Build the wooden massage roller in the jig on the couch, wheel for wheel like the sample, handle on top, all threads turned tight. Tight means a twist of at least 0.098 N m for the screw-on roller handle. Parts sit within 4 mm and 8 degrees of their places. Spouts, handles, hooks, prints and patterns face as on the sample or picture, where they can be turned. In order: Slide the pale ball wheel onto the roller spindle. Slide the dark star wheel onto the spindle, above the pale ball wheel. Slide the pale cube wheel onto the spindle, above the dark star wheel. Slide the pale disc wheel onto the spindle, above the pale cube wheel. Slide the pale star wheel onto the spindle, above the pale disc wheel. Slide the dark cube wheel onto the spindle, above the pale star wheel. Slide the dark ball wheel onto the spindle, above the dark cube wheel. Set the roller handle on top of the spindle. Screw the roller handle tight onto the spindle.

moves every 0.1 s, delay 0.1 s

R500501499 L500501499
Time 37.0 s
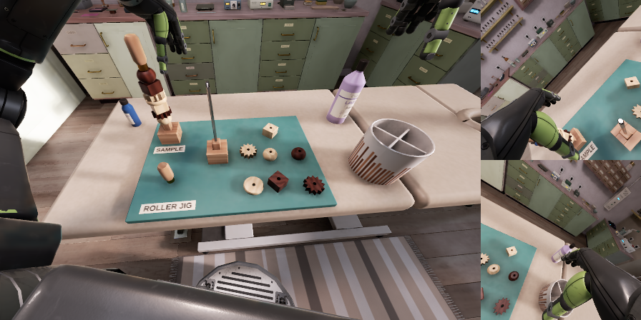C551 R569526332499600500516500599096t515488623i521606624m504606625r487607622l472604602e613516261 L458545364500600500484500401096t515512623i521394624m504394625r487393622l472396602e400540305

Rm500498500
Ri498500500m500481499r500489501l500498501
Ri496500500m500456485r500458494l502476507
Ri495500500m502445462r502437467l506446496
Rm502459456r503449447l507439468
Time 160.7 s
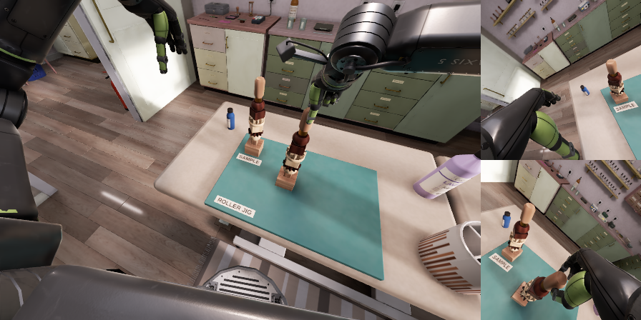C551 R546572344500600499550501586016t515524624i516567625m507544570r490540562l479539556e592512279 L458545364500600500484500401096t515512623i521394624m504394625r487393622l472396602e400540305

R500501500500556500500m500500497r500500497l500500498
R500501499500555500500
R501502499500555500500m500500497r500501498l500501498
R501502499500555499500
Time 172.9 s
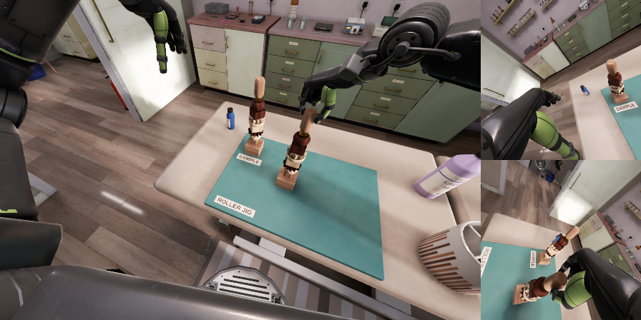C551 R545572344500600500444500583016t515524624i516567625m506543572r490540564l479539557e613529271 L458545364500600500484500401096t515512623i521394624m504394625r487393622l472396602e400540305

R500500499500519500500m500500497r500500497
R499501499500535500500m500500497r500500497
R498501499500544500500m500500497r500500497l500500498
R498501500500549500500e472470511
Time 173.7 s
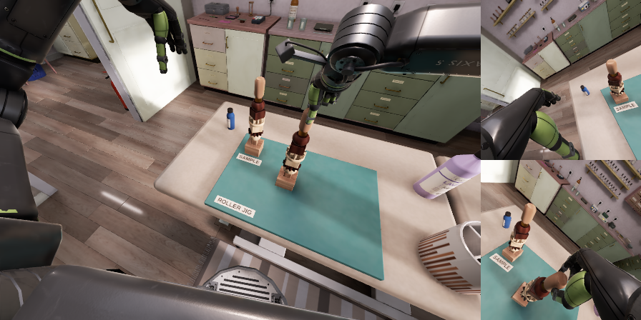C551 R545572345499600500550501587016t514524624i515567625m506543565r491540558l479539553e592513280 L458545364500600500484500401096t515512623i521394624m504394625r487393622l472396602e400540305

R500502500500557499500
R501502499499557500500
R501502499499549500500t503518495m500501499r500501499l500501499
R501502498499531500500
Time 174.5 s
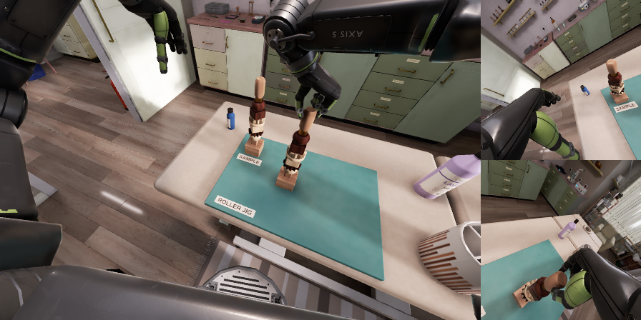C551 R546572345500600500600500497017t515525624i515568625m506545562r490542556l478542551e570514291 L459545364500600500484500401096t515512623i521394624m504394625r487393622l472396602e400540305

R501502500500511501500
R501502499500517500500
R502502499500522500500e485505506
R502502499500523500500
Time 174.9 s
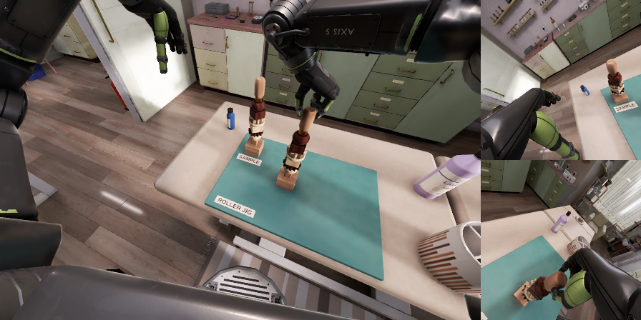C551 R546572345500600500597500476017t515525624i515568625m506545562r490543556l478542551e567517293 L458545364500600500484500401096t515512623i521394624m504394625r487393622l472396602e400540305

R501502499500522500500e483503504
R501502499500519500500e482499502
R502502499500515500500e485497500
hold
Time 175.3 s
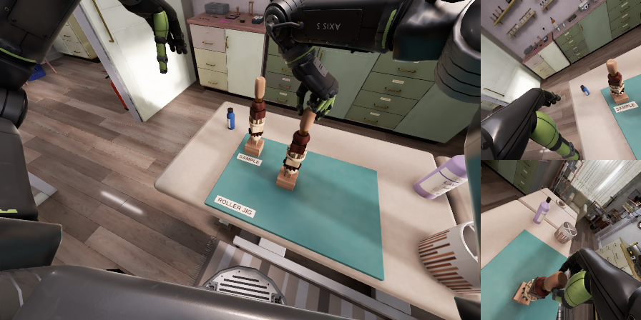C551 R546572345500600500585500448017t515525624i515568625m506545562r490543556l478542551e561517294 L459545364500600500484500401096t515512623i521394624m504394625r487393622l472396602e400540305

hold
hold
R501502499500501500500t501516496i502485496
R501502499500502500500t501507499i501494499
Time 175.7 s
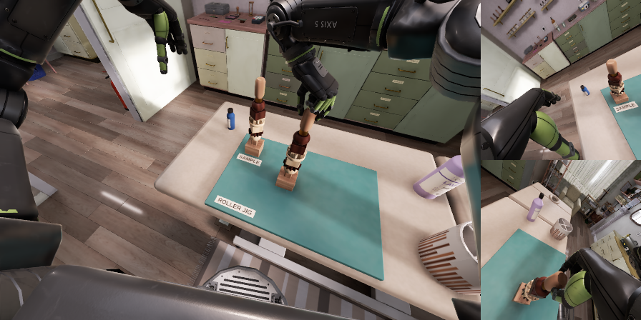C551 R546572345500600500583500444017t515525624i515568625m506545562r490543556l478542551e560517294 L459545364500600500484500401096t515512623i521394624m504394625r487393622l472396602e400540305

Rt500499500i500501500
R501502498500501501500t500497500i500503500
Rt501496500i500504500
R501502499500497500500e496497498
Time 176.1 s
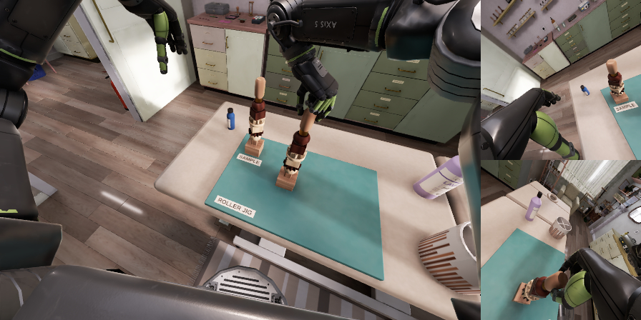C551 R546573345499600500582500442021t515522624i515571625m506545562r490543556l478542551e560517294 L459545364500600500484500401096t515512623i521394624m504394625r487393622l472396602e400540305

R501501499500479500500e501486491
R501500498501458500500t500499500
R501499497501448500500t500499500m500499502r500499501l500499501
R501500498500446500500i500501500m500499506r500497503l500500503
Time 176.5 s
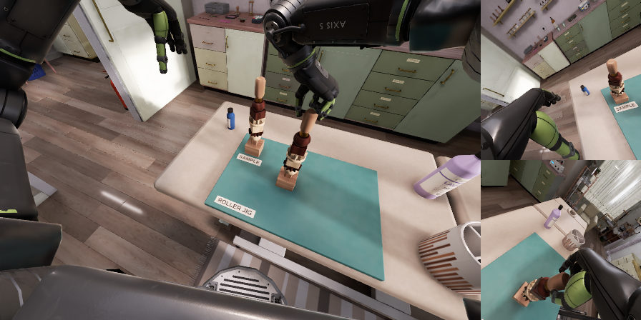C551 R546573345500600500599500489024t515520624i515573625m506545563r490542556l478542551e566509288 L458545364500600500484500401096t515512623i521394624m504394625r487393622l472396602e400540305

R501500499500447500500t500499500r500498506l500499504e540492483
R501500499500447500500i500501500m500500506l501497504
R501501499500447500500i500501500m500500506r500500503l501498505
R501501499500447500500r500500502l501499503
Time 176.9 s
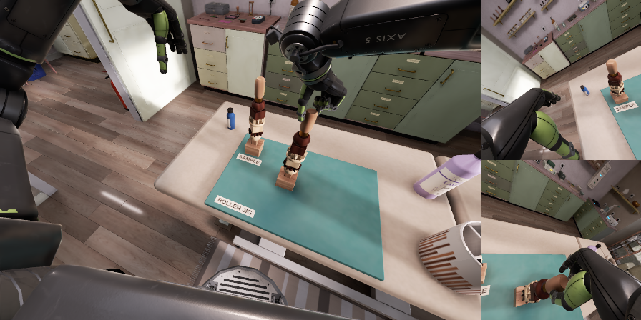C551 R546573345500600499577500564025t515519624i515574625m506544571r490540562l478539556e583507281 L459545364500600500484500401096t515512623i521394624m504394625r487393622l472396602e400540305

R501500498500447501500r500500502
R502500498500447501500m500500501r500500502l500500501
R502501499500448500500r500500502l500500501
R502501499500450500500r500500502e534524485
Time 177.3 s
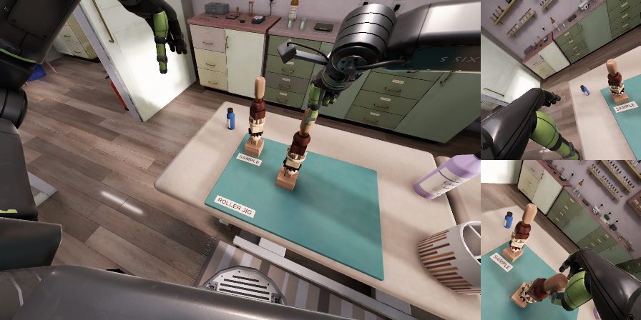C551 R546572345501600499509500600025t515519624i515575625m506544573r490540564l478539559e603515273 L458545364500600500484500401096t515512623i521394624m504394625r487393622l472396602e400540305

R501502499500453501500
R501501500500455501500
R501501500500464501500e514530503
R501501500501481501500
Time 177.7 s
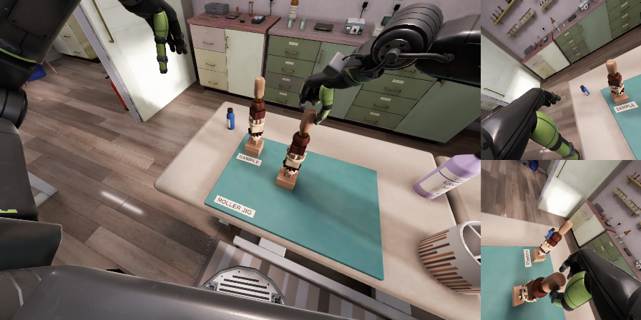C551 R546572345500600500448500586025t515519624i515575625m506544573r490540565l479539559e612527271 L458545364500600500484500401096t515512623i521394624m504394625r487393622l472396602e400540305

hold
R499501498500499500500m500500501
hold
Rl500500501
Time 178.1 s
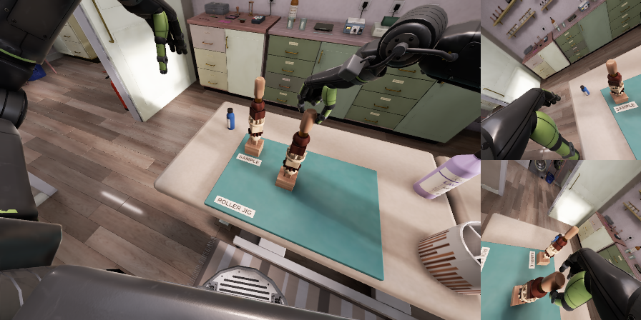C551 R546573345500600500444500583025t515519624i515575625m506544574r490540565l479539559e613529271 L458545364500600500484500401096t515512623i521394624m504394625r487393622l472396602e400540305

R500501498t500502500i501498500
R499500495t500508499i501492499m500500498r500500499l500500499
R498500493t500504500i500496500m499500500r500500501l501500500
Rt500503500i500497500m500500501
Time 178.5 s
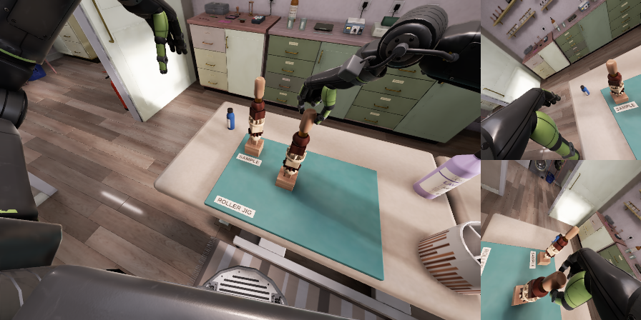C551 R545572344500600500444500583018t515524624i516570625m506544573r490540565l479539559e613529270 L458545364500600500484500401096t515512623i521394624m504394625r487393622l472396602e400540305

Rm500500501r500500501
Rt501508499i501492499m500500499r500500498l500500499
Rt501515496i501485496m500500497r500500497l500500497
Rt501517495i502483495m500500497r500500497
R500501499500505500500t501519495i502482495m500500497r500500497l501500497
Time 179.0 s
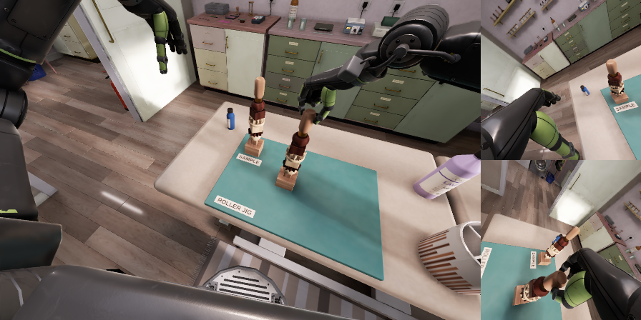C551 R545573344500600500444500583015t515525624i515568625m506543572r490540563l479539557e613529270 L458545364500600500484500401096t515512623i521394624m504394625r487393622l472396602e400540305

R500500499500514500500m500500497r500500497
R499500498500520500500m500500497r500500497l501501498
R499501498500523499500t502518495m500500497r500500497l500500498
R499501499500524499500
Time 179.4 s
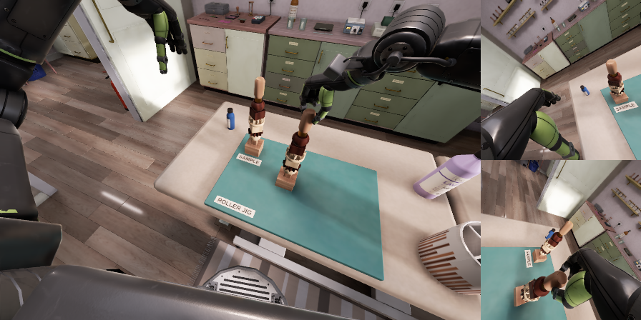C551 R545573344500600500467500594015t514526624i515568625m506544568r491540560l479540554e611524270 L458545364500600500484500401096t515512623i521394624m504394625r487393622l472396602e400540305

R499501500500524500500m500500497r500501497l500500498
R499501500500523500500
R500501499500523500500m500500497l500501498
R500501499501524500500e482484506
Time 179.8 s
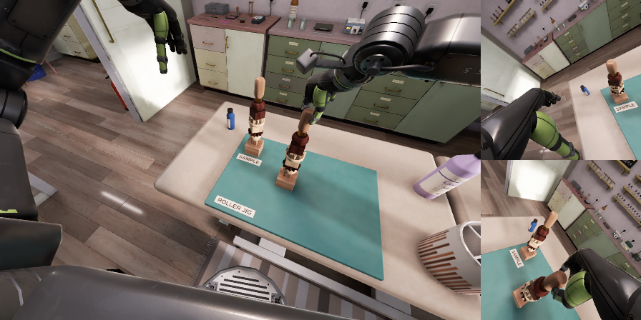C551 R545573344500600500501500600015t514526624i515568625m506544565r491541557l479540552e606519273 L458545364500600500484500401096t515512623i521394624m504394625r487393622l472396602e400540305

R500501499501524500500m500501498r499501499l500501499
R499501499500523500500
R499501500500523500500
R500501500500524500500t504517496r500502499l500501499
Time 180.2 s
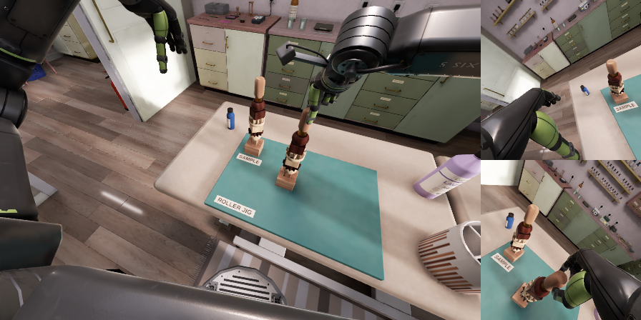C551 R545572344500600501535499594015t512526624i515569625m506545563r490541557l479541551e598514276 L458545364500600500484500401096t515512623i521394624m504394625r487393622l472396602e400540305

R500501500500524500500
R500501499500521500500
R500501499500514500500t507518495
R501501499500510500500
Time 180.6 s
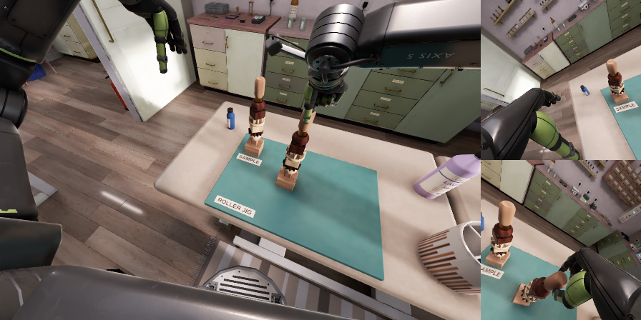C551 R545572344500600500561499579016t511525624i515568625m506545563r490543556l478542551e591512280 L458545364500600500484500401096t515512623i521394624m504394625r487393622l472396602e400540305

R501501499500508500500
R501501499500497500500
R500501499t510519495
hold
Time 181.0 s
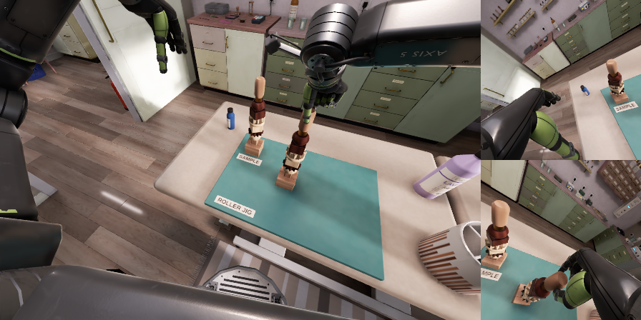C551 R545572345500600500561500579016t511525624i516568625m506545563r490543556l478542551e591512280 L458545364500600500484500401096t515512623i521394624m504394625r487393622l472396602e400540305

hold
hold
R500501499500503500500t510519495
R500501499500505500500
R500501499500506500500
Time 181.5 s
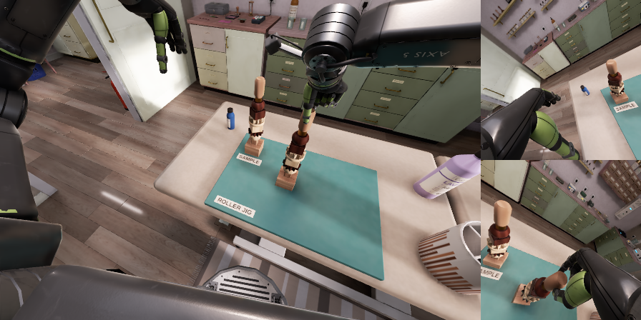C551 R545572345500600500563500578016t511525624i516568625m506545563r490543556l478542551e590512280 L458545364500600500484500401096t515512623i521394624m504394625r487393622l472396602e400540305

R500501499500505500500
hold
R501501499500502500500t511519495i501484496
hold
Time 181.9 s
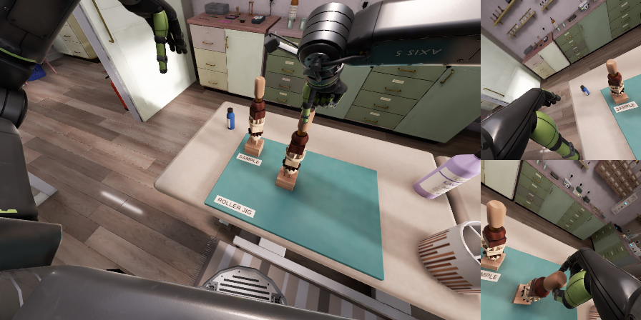C551 R545572345500600500566500575016t512526624i516568625m506545563r490543556l478542551e589512281 L458545364500600500484500401096t515512623i521394624m504394625r487393622l472396602e400540305

hold
hold
R500501499501502500500t508514497i501488497
Rt503505499i501496499
R500501499500502500500t500499500i500501500
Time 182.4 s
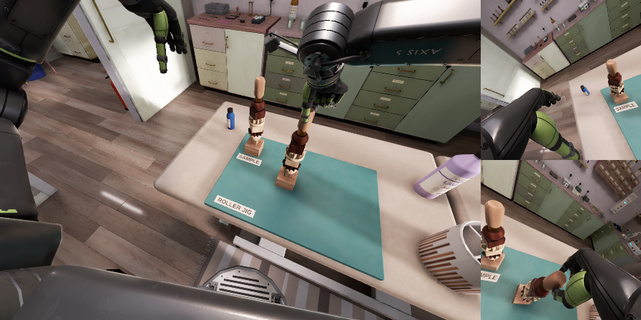C551 R545572345500600501568499574016t512525624i515567625m506545563r490543556l478542551e589512281 L458545364500600500484500401096t515512623i521394624m504394625r487393622l472396602e400540305

R500501499500502500500t500497500i500503500
Rt501495500i500505500
R500500499t502490500i500509500m500499505r500498504l500498504
R500497499t502492500m500498507l500499503
